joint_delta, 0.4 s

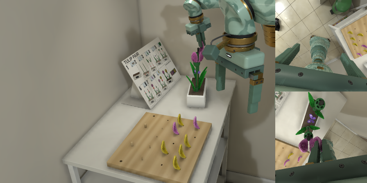R joints 78 123 -74 103 -132 130 22, 119 -638 331, -22 1 -98, -97 -3 22, 7. L joints 130 17 -107 83 162 -110 97, 445 63 471, 0 0 -100, 0 -100 0, 110. Torso joints 449. Base. Camera 826 552 817, -25 -85 -47, -94 33 -10

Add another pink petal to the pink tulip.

R519499465509499471527499
